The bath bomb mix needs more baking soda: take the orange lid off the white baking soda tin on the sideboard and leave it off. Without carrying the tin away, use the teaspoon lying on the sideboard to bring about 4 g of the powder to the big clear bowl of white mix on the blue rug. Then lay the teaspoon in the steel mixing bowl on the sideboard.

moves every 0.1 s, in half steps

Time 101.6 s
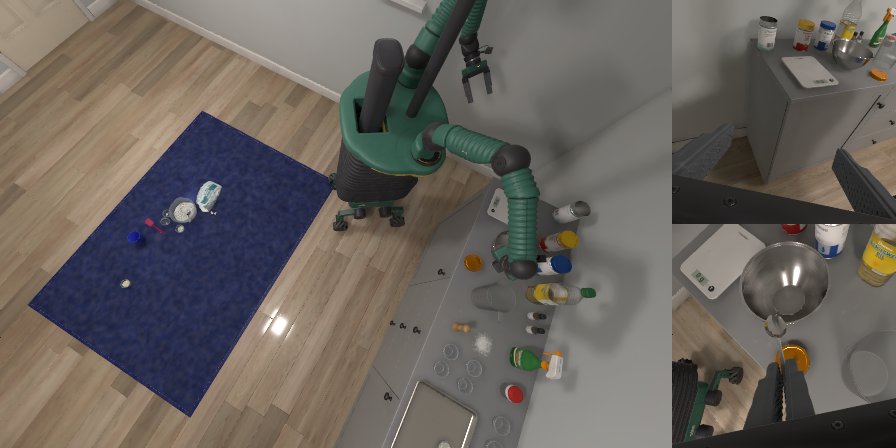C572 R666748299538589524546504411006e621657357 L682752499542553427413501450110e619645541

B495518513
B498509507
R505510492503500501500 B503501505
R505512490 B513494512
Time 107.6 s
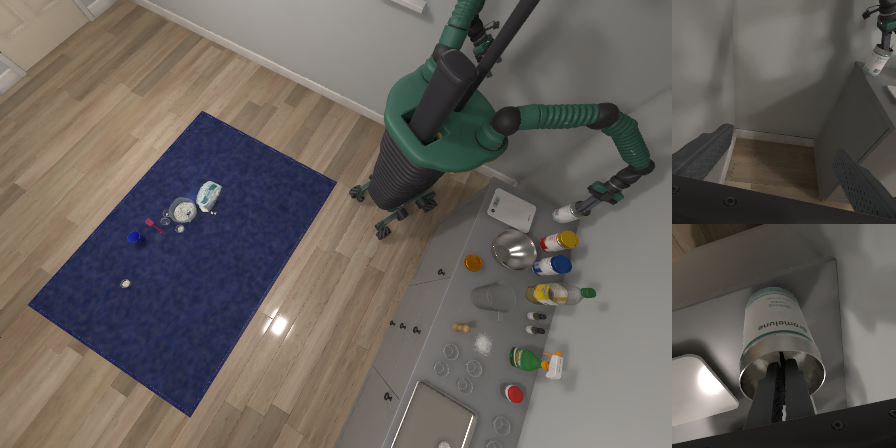C572 R795781359477589460584498446006e747690420 L710752543570553452443501418110e638645553

hold
hold
R497498499
R498500501
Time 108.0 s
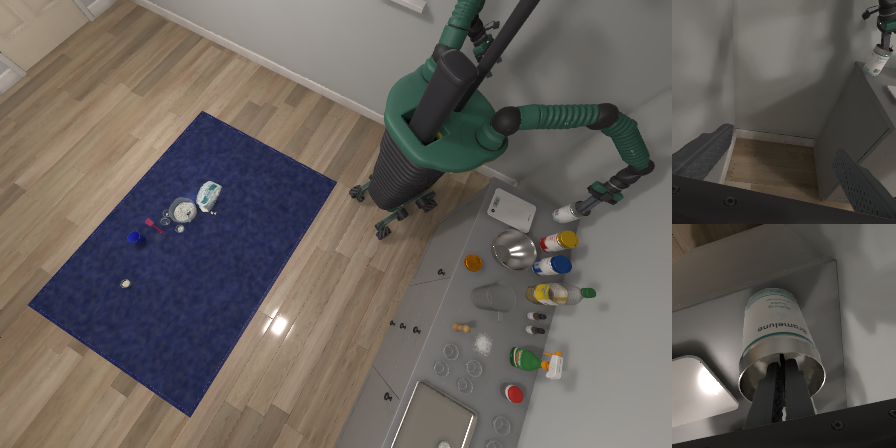C572 R795781359477589460584498446006e747690420 L710752543570553452443501418110e638645553

R497500502
R497500502
hold
R497498499
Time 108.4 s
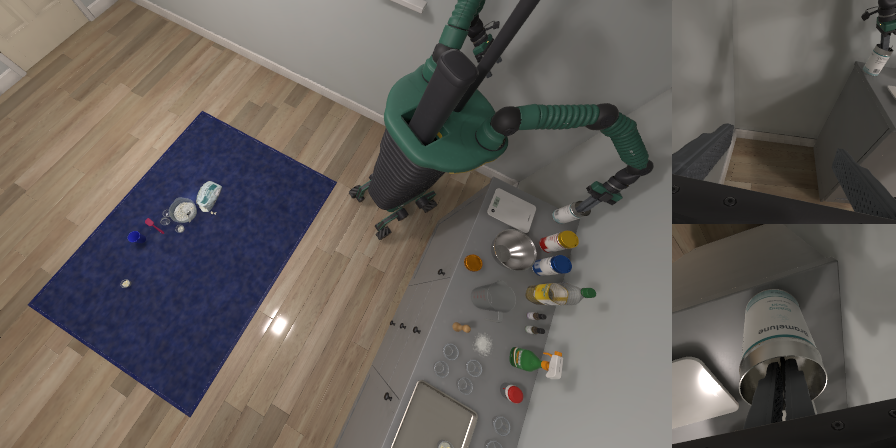C572 R795782359477589460584498446006e747691420 L710752543570553452443501418110e638645553

R497498499
R497500499
R498500501
R498500501
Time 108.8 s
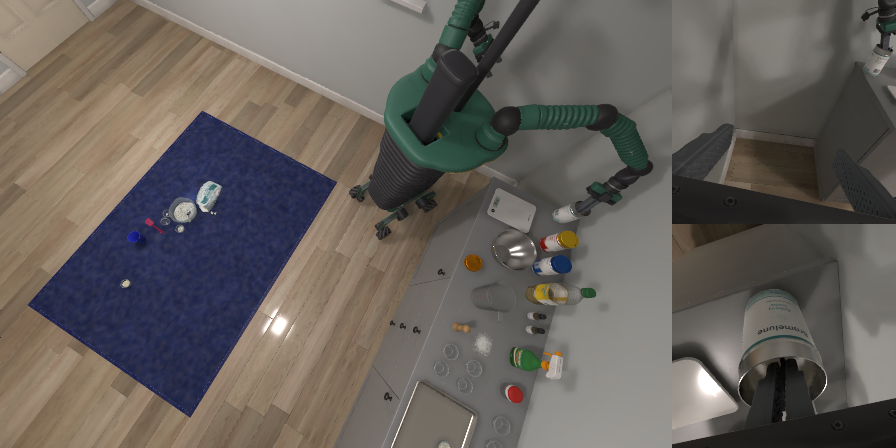C572 R795782359477589460584498446006e747691420 L710752543570553452443501418110e638645553

R498502501
R498496501
hold
hold
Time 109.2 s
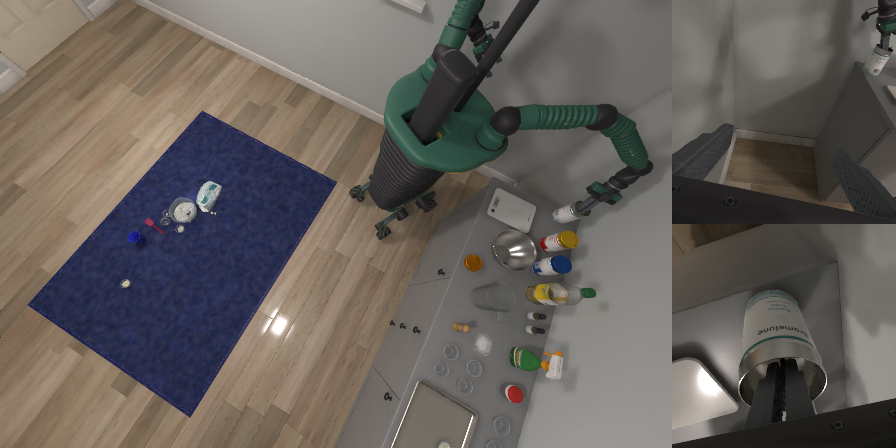C572 R795782359477589460584498446006e747691420 L710752543570553452443501418110e638645553

hold
hold
hold
hold
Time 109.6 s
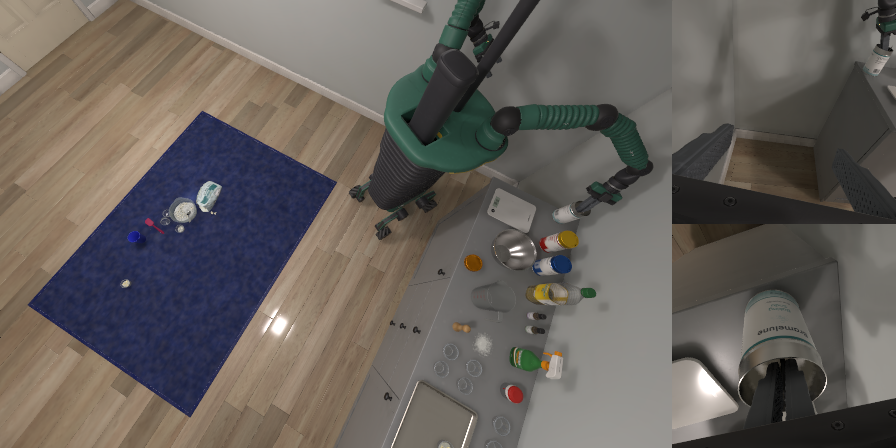C572 R795782359477589460584498446006e747691420 L710752543570553452443501418110e638645553

hold
hold
R497496502502500499500
R498496504507500496500
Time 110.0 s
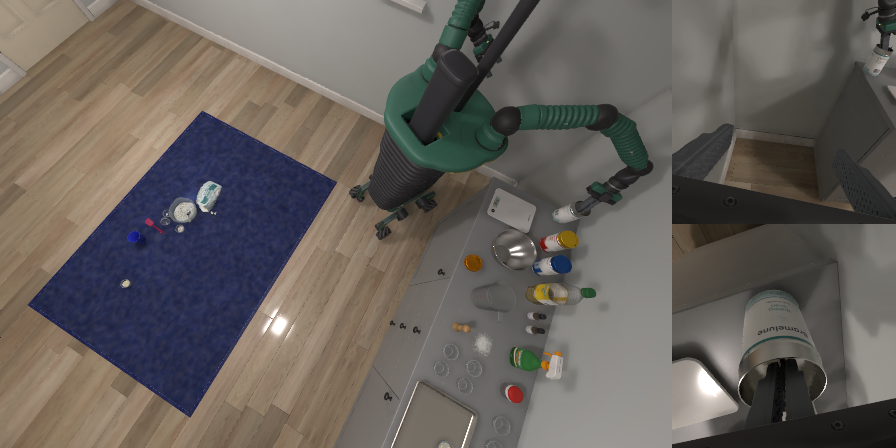C572 R795782359477589460584498446006e747691420 L710752543570553452443501418110e638645553

R499498505514500492500
R500502507521500488500
R501502509524500485500
R501498509522500486500
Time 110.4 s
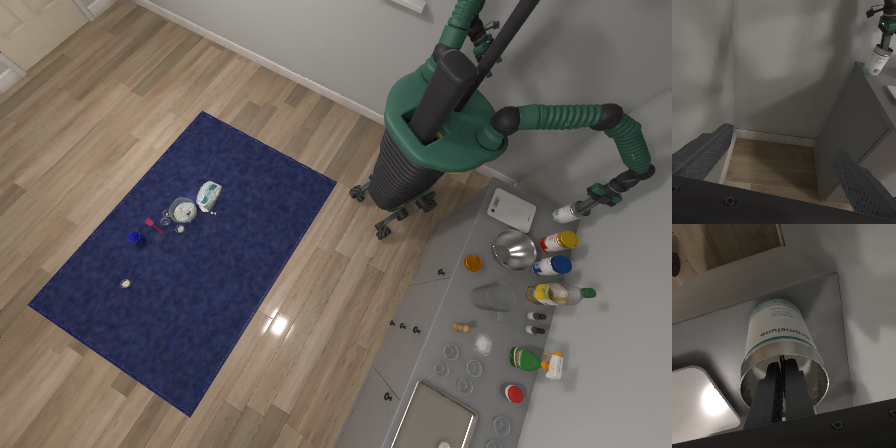C572 R796783360484595472584499446006e745686415 L710752543570553452443501418110e638645553

R499488503515500491500
R497478499512500493500
R493474497510502494500
R492472495509502495500
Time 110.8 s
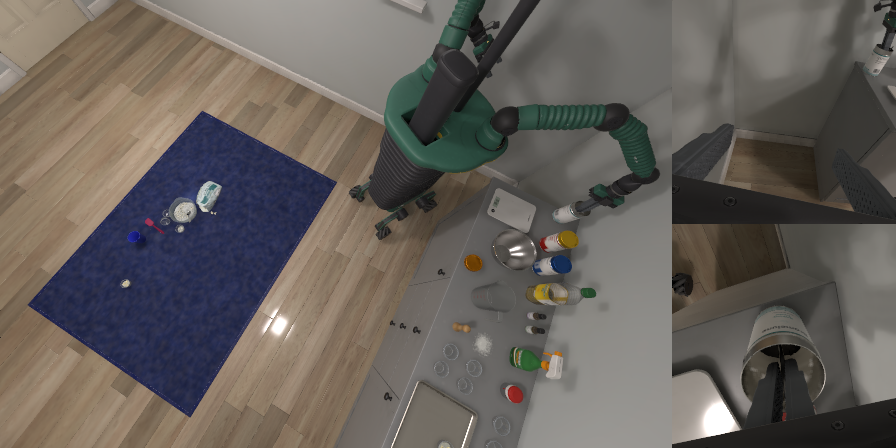C572 R796780360489598481584499445006e743681411 L710752543570553452443501418110e638645553

R491474494510502494500
R493474492510502494500
R493476492511502495500
R494474494511502495500
